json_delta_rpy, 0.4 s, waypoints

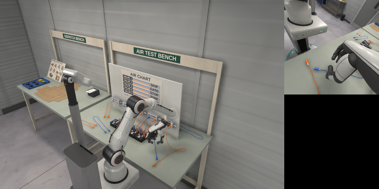R 464 -38 958, -20 -19 -96, -49 87 -7, 14, tips 25 42 155, 24 92 156, 9 62 105, -14 57 94, -31 56 84. Base. Camera -537 -763 2063, 67 57 -46, 64 -77 -2

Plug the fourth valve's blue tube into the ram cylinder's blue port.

{"arm": {"position": {"x": -11.4, "y": -27.0, "z": -82.9}, "rotation": {"roll": 0.5, "pitch": 7.5, "yaw": 4.1}, "thumb": {"thumb_x": 0.2, "thumb_y": 0.2, "thumb_z": 0.0}, "index": {"index_x": -0.3, "index_y": 0.2, "index_z": 0.0}, "middle": {"middle_x": 0.0, "middle_y": 0.2, "middle_z": 0.3}, "ring": {"ring_x": -0.1, "ring_y": 0.0, "ring_z": 0.0}, "little": {"little_x": 0.9, "little_y": 0.2, "little_z": -0.3}}, "base": {"forward": 0.1, "left": 0.1, "turn_left": 0.0}}
